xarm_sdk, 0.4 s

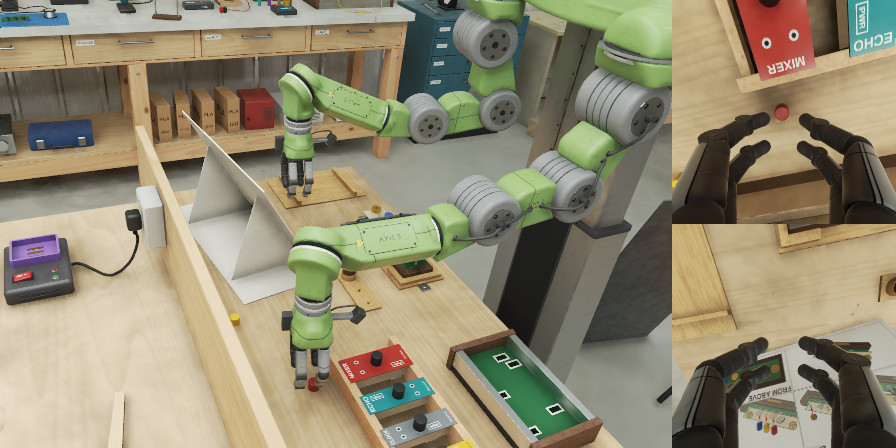R 479 -284 126, 0 0 -100, 14 99 0, 33, tips 18 -24 146, 18 24 147, -18 24 147, -18 -24 147. L 640 201 49, 1 0 -100, 26 97 0, 31, tips 18 24 146, 18 -24 147, -18 -23 147, -18 24 147. Base. Camera 955 866 837, -38 -75 -54, -91 41 8
right.set_servo_cartesian([479.0, -284.1, 126.3, 180.0, -0.1, 171.8])
right.set_gripper_position(221)
right.move_thumb(18.4, -24.5, 146.5)
right.move_index(18.4, 24.3, 146.5)
right.move_middle(-18.4, 24.0, 146.8)
right.move_ring(-18.4, -24.2, 147.0)
left.set_servo_cartesian([640.2, 200.7, 49.2, 179.8, 0.3, 165.0])
left.set_gripper_position(212)
left.move_thumb(18.4, 23.8, 146.3)
left.move_index(18.4, -23.6, 146.7)
left.move_middle(-18.4, -23.4, 146.7)
left.move_ring(-18.4, 23.8, 147.0)
base.move(0.0, 0.0, 0.0)

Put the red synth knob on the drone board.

right.set_servo_cartesian([479.6, -284.1, 126.1, 180.0, -0.2, 171.8])
right.set_gripper_position(220)
right.move_thumb(18.4, -24.8, 146.3)
right.move_index(18.4, 24.2, 147.3)
right.move_middle(-18.4, 23.8, 146.9)
right.move_ring(-18.4, -23.4, 147.1)
left.set_servo_cartesian([643.8, 196.4, 17.9, 179.9, 0.0, 165.5])
left.set_gripper_position(213)
left.move_thumb(18.4, 23.9, 146.3)
left.move_index(18.4, -23.4, 146.6)
left.move_middle(-18.4, -24.0, 146.7)
left.move_ring(-18.4, 23.9, 147.0)
base.move(0.2, 0.1, 0.0)
